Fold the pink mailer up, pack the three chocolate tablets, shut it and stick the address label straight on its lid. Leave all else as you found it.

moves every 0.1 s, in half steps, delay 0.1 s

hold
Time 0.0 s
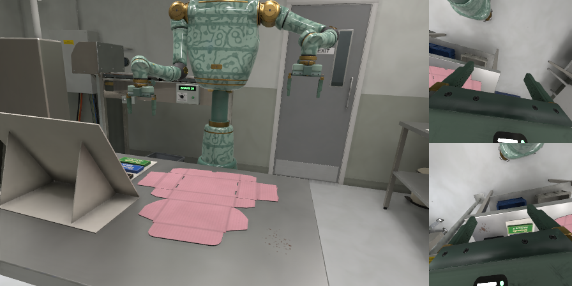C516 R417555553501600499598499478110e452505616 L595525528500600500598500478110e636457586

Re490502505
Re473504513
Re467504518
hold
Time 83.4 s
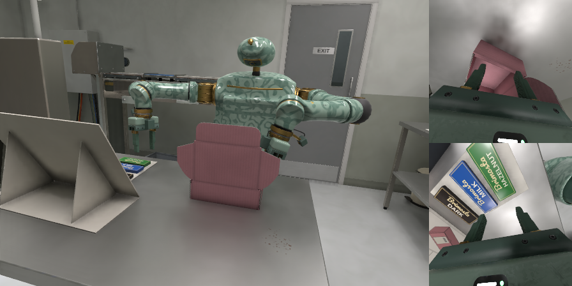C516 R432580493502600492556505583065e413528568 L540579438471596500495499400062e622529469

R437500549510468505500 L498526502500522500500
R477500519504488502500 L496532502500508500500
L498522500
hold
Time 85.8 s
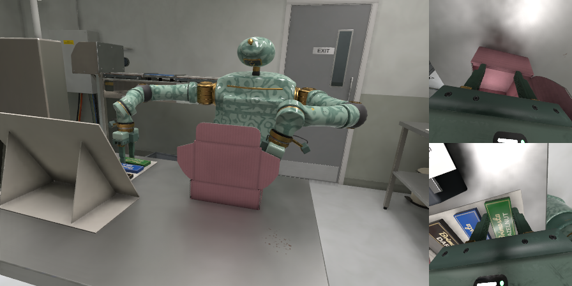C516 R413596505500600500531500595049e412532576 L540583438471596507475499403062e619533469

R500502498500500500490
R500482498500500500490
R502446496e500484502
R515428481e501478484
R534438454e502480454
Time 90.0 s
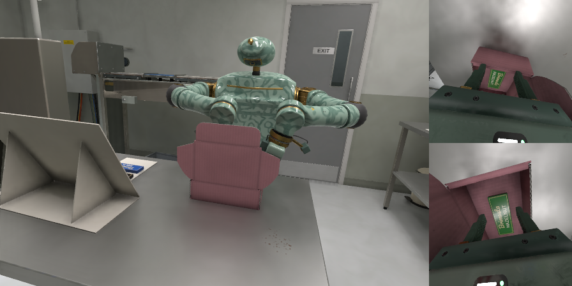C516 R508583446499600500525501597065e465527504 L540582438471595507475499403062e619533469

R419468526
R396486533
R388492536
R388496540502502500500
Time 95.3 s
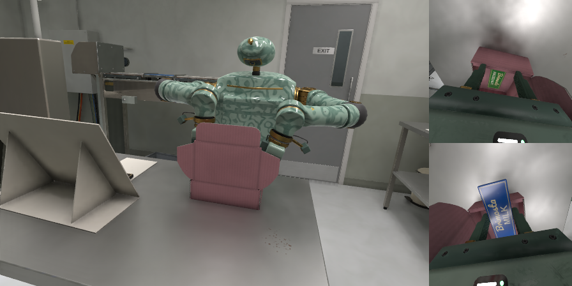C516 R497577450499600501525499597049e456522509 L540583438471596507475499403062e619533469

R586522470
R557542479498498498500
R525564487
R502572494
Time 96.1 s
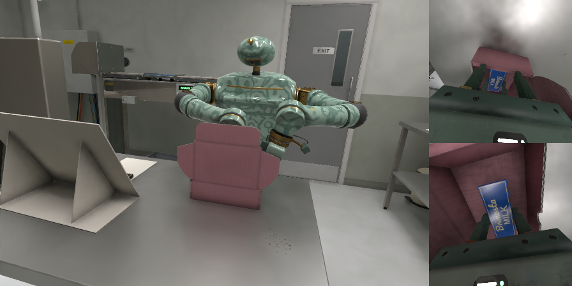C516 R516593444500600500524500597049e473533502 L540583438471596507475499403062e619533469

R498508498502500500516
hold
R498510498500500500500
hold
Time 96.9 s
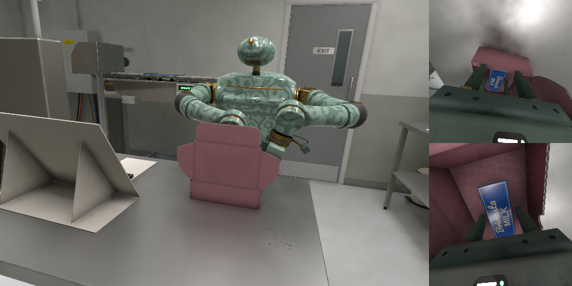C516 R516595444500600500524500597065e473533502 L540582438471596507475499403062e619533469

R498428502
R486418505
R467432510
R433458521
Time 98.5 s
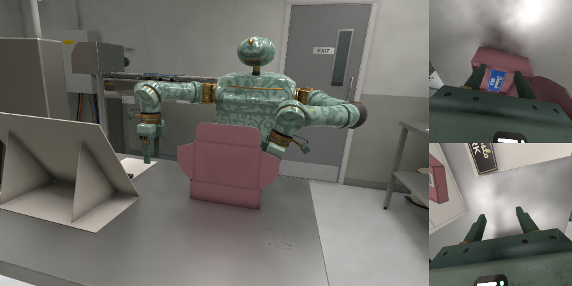C516 R447577460500600500523500597065e429525530 L540583438471596507475499403062e619533469

R381508516
R379506514
R389506514
R431504509
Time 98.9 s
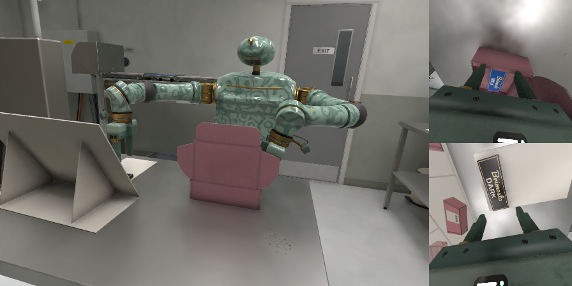C516 R421578463500600500522500597065e425528536 L540583438471596507475499403062e619533469

R476502501
hold
hold
R500502498
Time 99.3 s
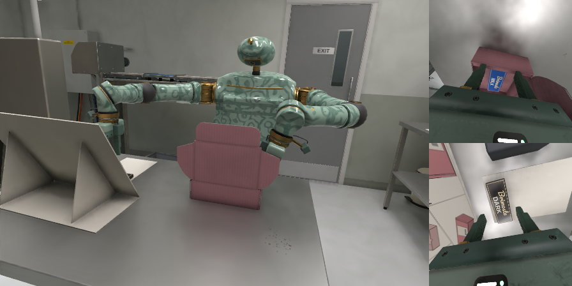C516 R413579465500600500522500597065e425528536 L540583438471596507475499403062e619533469

hold
R500516498
R500544498
R500562498500498500500
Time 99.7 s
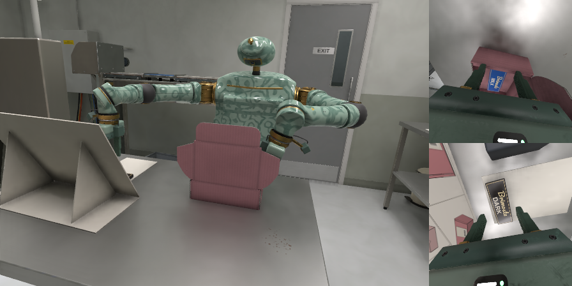C516 R413581465500600500523500597065e425529536 L540583438471596507475499403062e619533469

R500562498
R500552498
R500546498
R502532498
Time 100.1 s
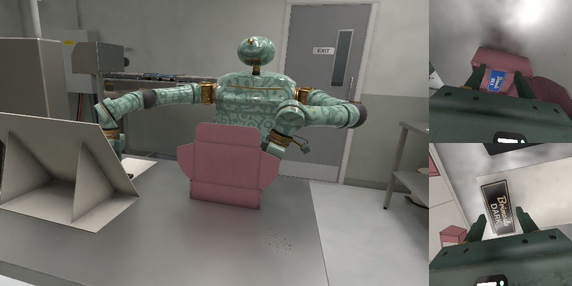C516 R413593465500600500522500598065e425535536 L540583438471596507475499403062e619533469

R500516498
hold
hold
hold
R500500498500500500460
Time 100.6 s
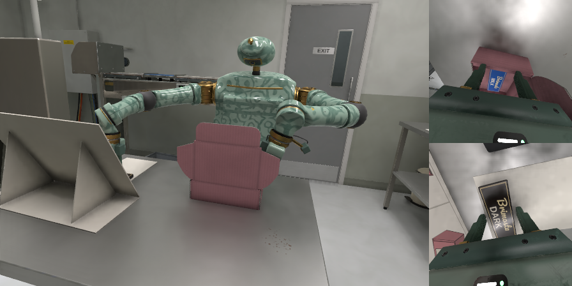C516 R413596465500600500522500598065e425537536 L540583438471596507475499403062e619533469

R500500498500500500460
R500500498502500500460
R500502500502500500490
R502482498500500500490
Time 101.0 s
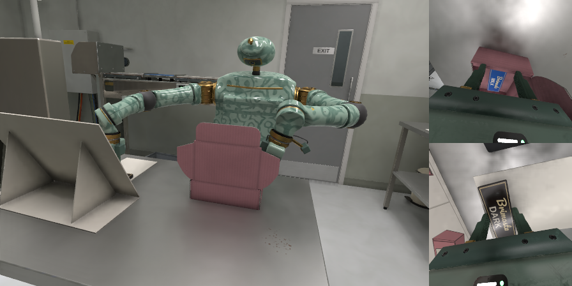C516 R413596464500600501522500598049e425537535 L540583438471596507475499403062e619533469

R502448498500500500490
R518430497e494460504
R546438498
R578454496500502500500
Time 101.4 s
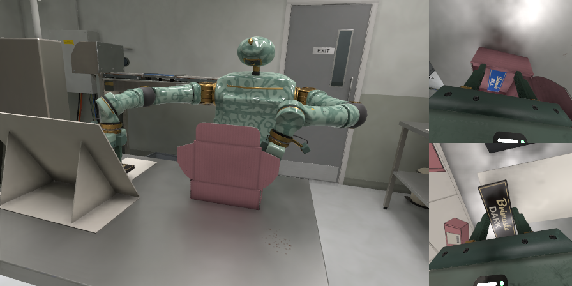C516 R416586464499600500522500598049e425532536 L540583438471596507475499403062e619533469

R604466495
R618474494
R622478494502502498500
R621482490
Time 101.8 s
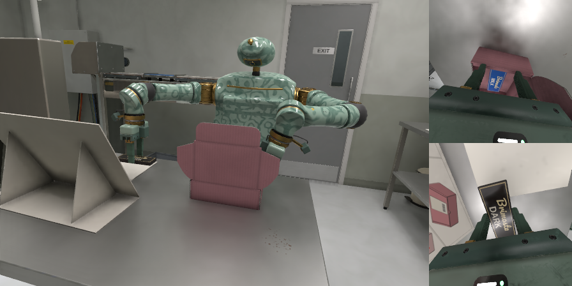C516 R437579464499600499523501597049e425527536 L540583438471596507475499403062e619533469

R621486484
R617492478
R614498472
R612500466
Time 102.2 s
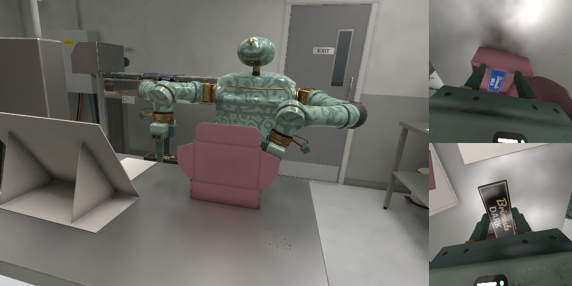C516 R462576461499600500523500597049e431524528 L540583438471596507475499403062e619533469

R610502464500502498500
R608502463
R608504463
R610504464e581492452
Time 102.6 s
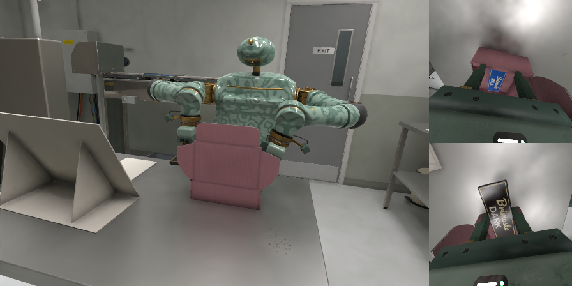C516 R485577453500600501524499597049e444523515 L540583438471596507475499403062e619533469

R610504464
R604504465
R598510467
R573528474
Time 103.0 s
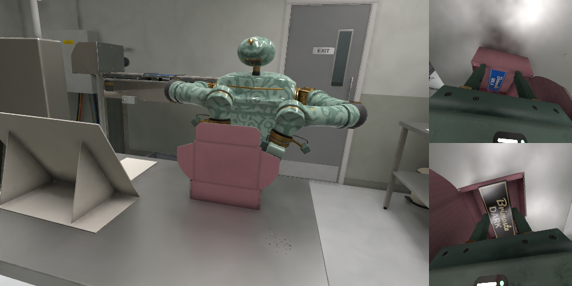C516 R508577446499600501524499597049e463522505 L540583438471596507475499403062e619533469

R539552484
R510562493
R498556496
R498538498
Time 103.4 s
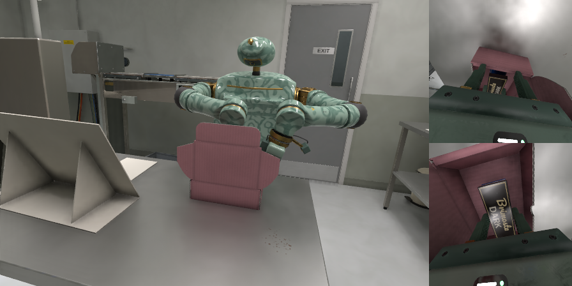C516 R516588444500600501524499597049e473528502 L540582438471596507475499403062e619533469

R498518500
hold
hold
R498508500502500500525
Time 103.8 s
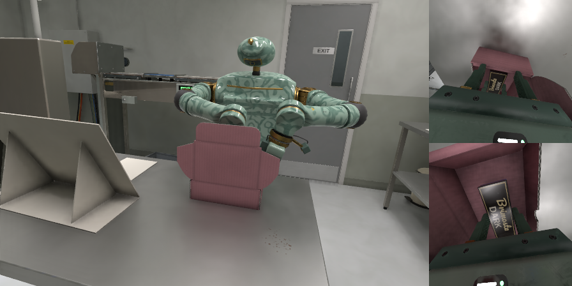C516 R516590444499600500524500597049e473531502 L540582438471596507475499403062e619533469

hold
R498506498
hold
hold
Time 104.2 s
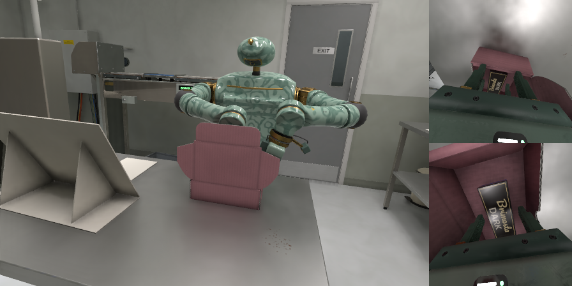C516 R516591444499600500524500597074e473531502 L540582438471596507475499403062e619533469

hold
R500494500
R500458500
R500418502498502498500
R496392506492500496500
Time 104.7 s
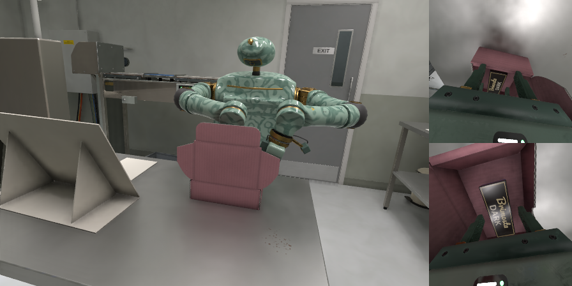C516 R516585444500600500524500597074e473529502 L540582438471596507475499403062e619533469

R491384512486500491500e453428522
R487378513481500489500
R485374515477500487500
R485374515477500487500
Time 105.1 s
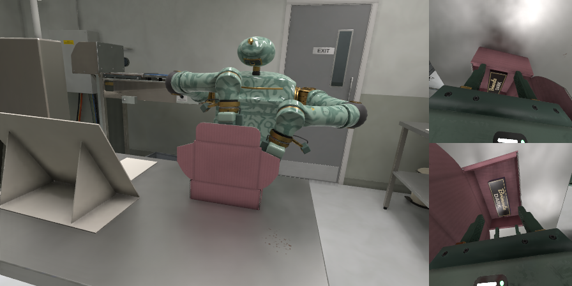C516 R514560447506599488525510596074e464515506 L540582438471596507475499403062e619533469

R484378509477500487500
R479400481477498489500
R472428451476496493500
R470460418478496497500
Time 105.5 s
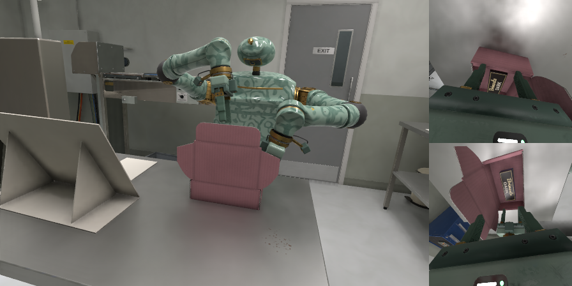C516 R510537446514594470526525593074e455505513 L540583438471596507475499403062e619533469

R469484406478496499500
R478516425484496501500
R484544453
R491562474
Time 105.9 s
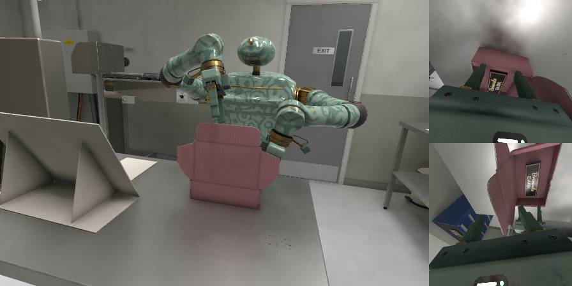C516 R505535430516590460523536590074e458508510 L540583438471596507475499403062e619533469

R495564484
R499542490
hold
hold
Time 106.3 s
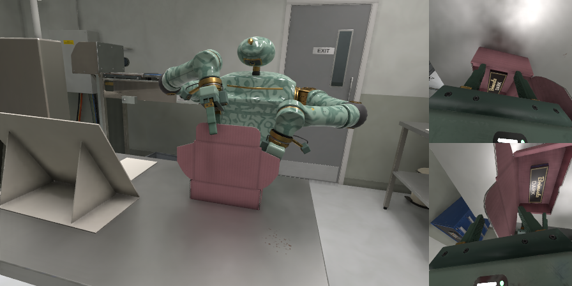C516 R504545427516590459523537590074e457515509 L540583438471596507475499403062e619533469

hold
R498502498500500500460
R498502498500500500460
R500502498500500500460
R500502498500500500465
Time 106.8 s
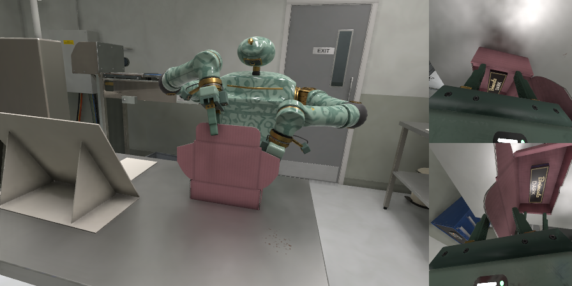C516 R504545427516590459523537590035e457515509 L540582438471596507475499403062e619533469

hold
hold
R498500496488500503500
R498504496468500508500
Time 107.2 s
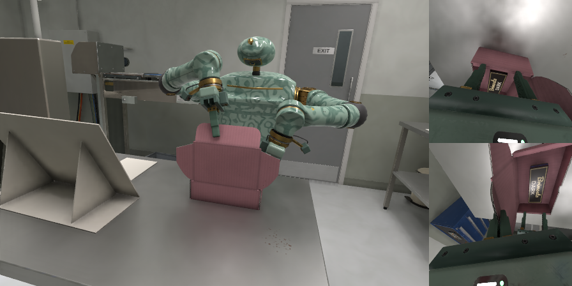C516 R504546428516590459523537590002e457515509 L540583438471596507475499403062e619533469

R496506496451500514500
R498508496447500515500e448518529
R498508496447500515500e459524524
R500508498449500515500
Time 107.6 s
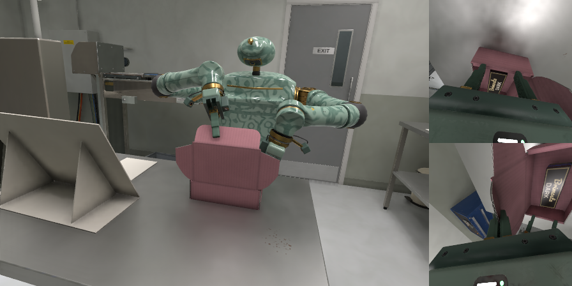C516 R504547427510575434519563575002e448519513 L540582438471595507475499403062e619533469

R500510496449500515500
R498512494449500515500
R498512494449500515500
R498512494451500516500
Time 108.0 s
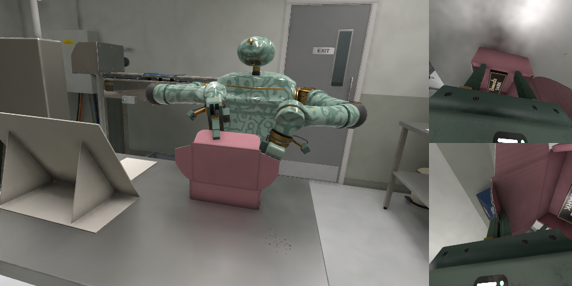C516 R504548427504545411512589545002e442528517 L540582438471595507475499403062e619533469

R498514494451502514500
R498514492449502513500
R498510498469502510500
R502502506504502502500e500494498
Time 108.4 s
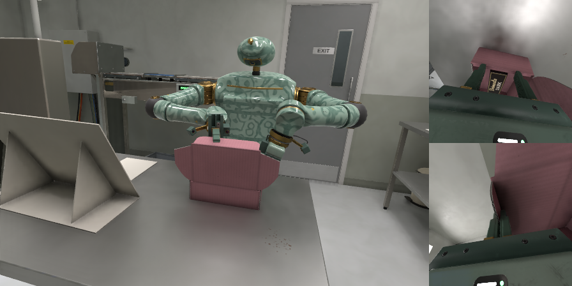C516 R504550426502508400503600508002e441543519 L540583438471595507475499403062e619533469

R501496514530502494500e496460494
R503494516543502490500
R503492518549502488500
R505492518551502489500
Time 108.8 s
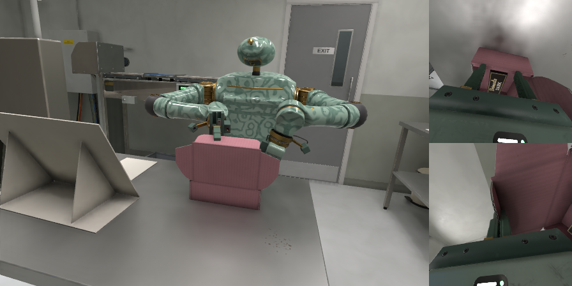C516 R504549429502523403506597523002e440537519 L540583438471595506475499403062e619533469

R503494514539500490500
R502498508518500495500
hold
hold
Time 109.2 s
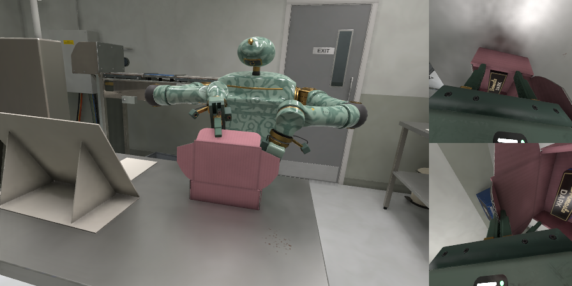C516 R505548433504549413512586549002e441528518 L540583438471595507475499403062e619533469

hold
R500502498500500500540 L502522502500500498503
R500502498500500500540 L500522502500500498503
R500502498500500500540 L500522502
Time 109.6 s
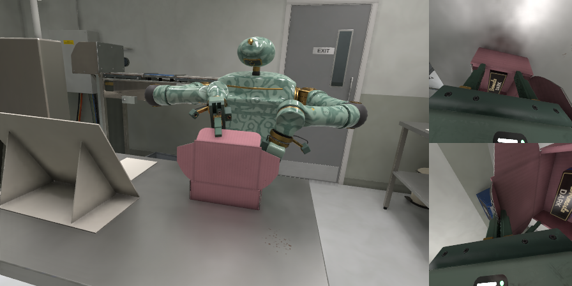C516 R505548433504549413512586549020e441529518 L540583438471595507475499403064e620533469

R500500498500500500529
R500500498
hold
R497488514502500498500
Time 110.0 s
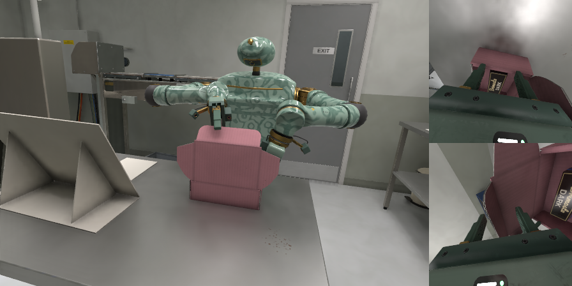C516 R505548433504549413512587549064e441529518 L540583438471595507475499403064e619533469

R492470542508500498500
R479460557512500497500 L504508506
R467464550516500497500 L509486512e514482503
R448472535518500495500 L517460513498500500500
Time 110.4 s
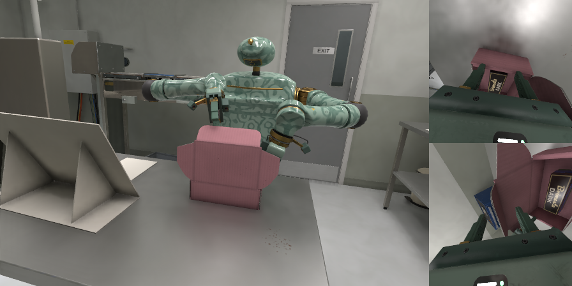C516 R502542441505554416514583554064e437524521 L540582439472596507475499403065e620533469

R431480522522500495500 L526434503494498504500
R423492510526500493500 L532428494490498507500
R428498498528498491500 L537426488490498507500
R441510487537498488500 L535428480490498507500
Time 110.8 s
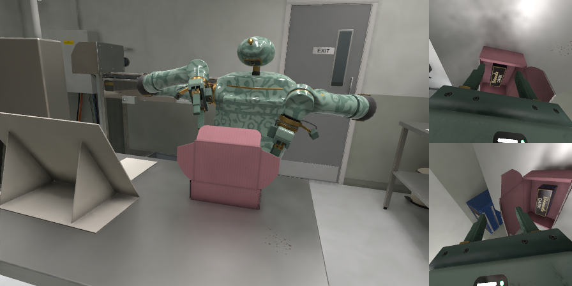C516 R488539445508567426517572567064e430520530 L546569439468595501476493403065e627527470

R457520480549498482500 L526432471492498508500
R471526474555498477500 L512442461498500506500
R477528471557498475500 L497452446506502502500
R481528471555498477500 L485464441512504501500
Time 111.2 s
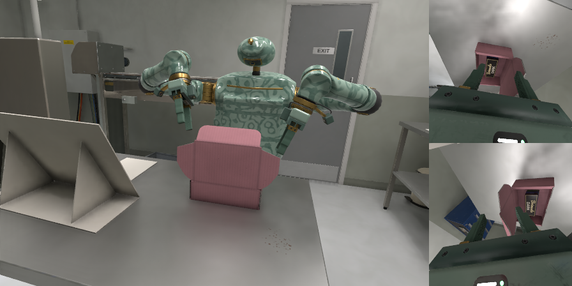C516 R480543441520587454523541588064e432518527 L550556432464593498477489403065e631521472

R485526475549498478500 L481472443512502501500
R491524482543498482500 L482480451510502501500
R499532486529498487500 L482502469
R507542488 L481526487
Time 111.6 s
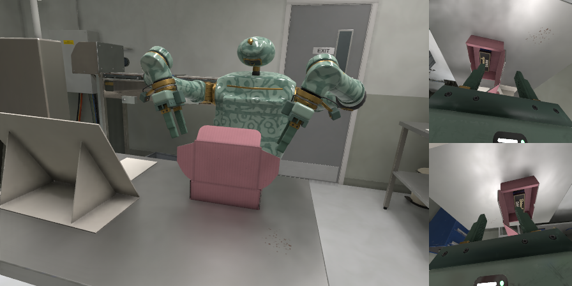C516 R477548436535593487524505597064e448516514 L546550420463593507475497403065e615518469

R512550491 L480544497
R516548495 L480548503
R512532497 L488534503
hold
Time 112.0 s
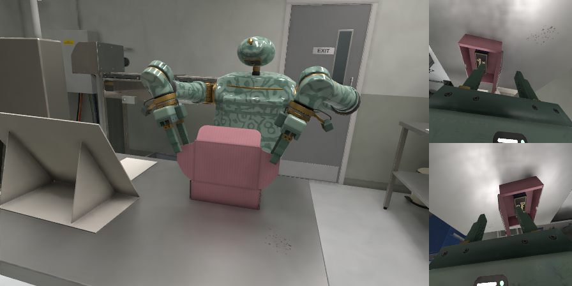C516 R480559434536593489524502597064e452521511 L542559419464593506475497403065e611522468

L500500502
hold
hold
hold
R500498502 L500498502
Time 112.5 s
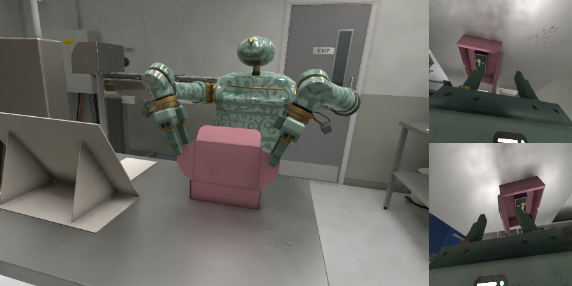C516 R480559433535593489524503597064e452522511 L542560419463593506475497403065e611523468

R500498504 L500498504
L500498504
hold
hold
R500498502500500500460 L500498502500500502460
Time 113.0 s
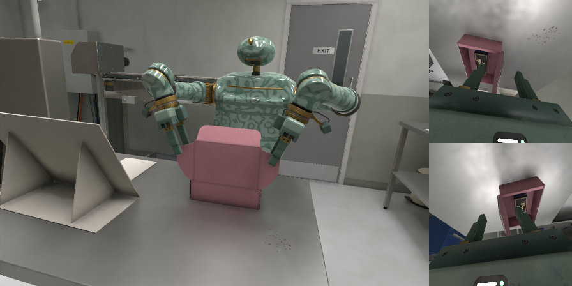C516 R480559434535593489524503597064e451522511 L542560420463593506475496403065e611523468

R500498502500500500460 L500498502500500500460
R500498502500500500460 L502500502500500500460
R502500500500500500477 L500500500500500500468
hold
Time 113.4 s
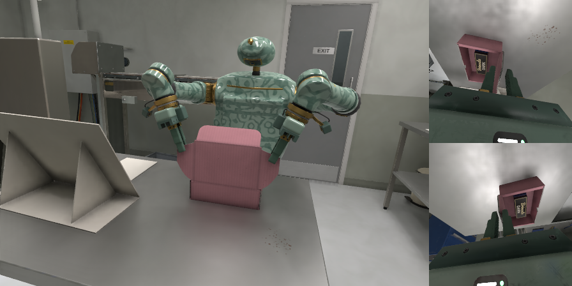C516 R480559434535593489524502597009e451522511 L542560420463593506475496403023e612523468

L500498502
R502500504500512500500 L500498506500490502500
R505500510498534500500e459494526 L499498512498468502500e540492504
R507500516496550500500e444490539 L499498518498450504500e556488507
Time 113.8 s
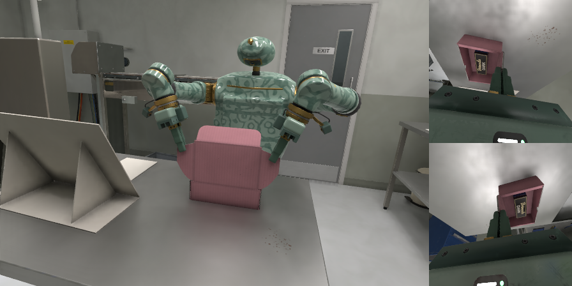C516 R480559434535593488527502596002e450522511 L542560420463593505478497403002e612523468

R511500519496556498500 L499500522498442504500
R513500519496558498500 L499500522498442506500
R515500519494558498500 L497500522496444506500
R515500519494556498500 L495500522496444506500
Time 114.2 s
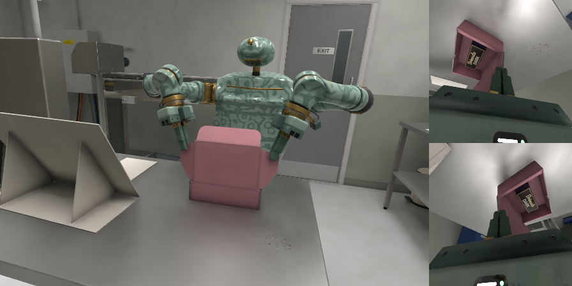C516 R481559437528592471563505578002e439520520 L542560424462592487517494402002e624520470

R517500519492554498500 L493502524496442508500
R519502517490554495500 L493504524493444510500
R519502517488556495500 L493504526491446510500
R519504517486554495500 L493504526491446512500
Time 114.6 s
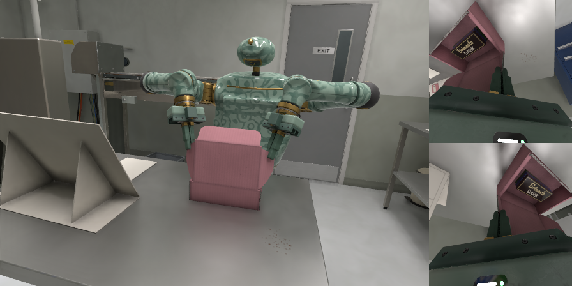C516 R484560441514589456589508545002e435516525 L541561428466588467557491418002e628516472

R519506515484554493500 L491506524489446513500
R521506513482554493500 L489508521489446515500
R521506513482552491500e523476485 L489508521489448517500
R519508511480550491500e527476483 L489510521487450519500
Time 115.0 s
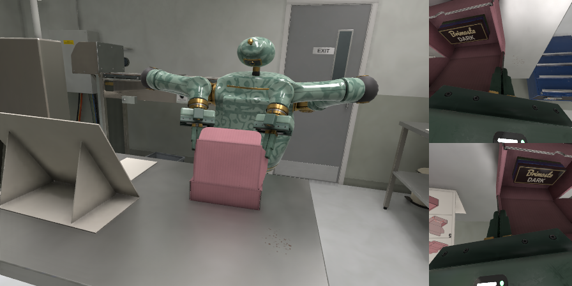C516 R488562444497582443600506504002e436512525 L540562433475582448585493448002e625511472

R519508511478550491500 L487510519487450521500
R517512515474544493500 L491516522481458523500
R513522521464528500500 L499524526467472520500
R511530527454512508500 L504532530455488518500
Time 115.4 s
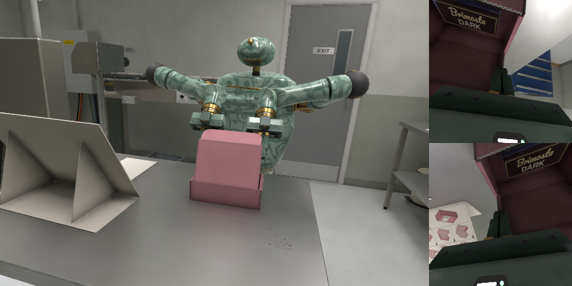C516 R492564447480572434595497468002e443508520 L538564437486571432598502482002e616508471

R507538528449504511500 L507540528451496516500e473556485
R505542524447500515500e505594476 L507544524447502513500e479602481
R505544518447496519500e495640486 L507548520445504511500e491642488
R503536516457496516500e494632500 L507540518456504508500e502634498
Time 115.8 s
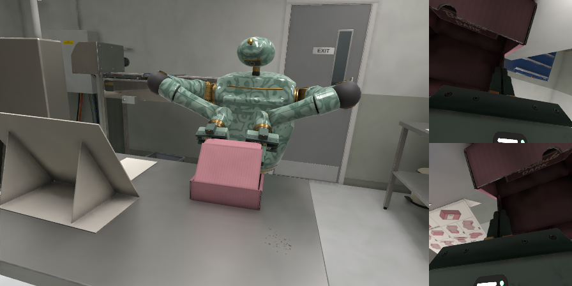C516 R494571453473541413594491466002e444519516 L539572442482540410598508484002e611520469

R501518510478498509500 L503524514476502505500
hold
hold
hold
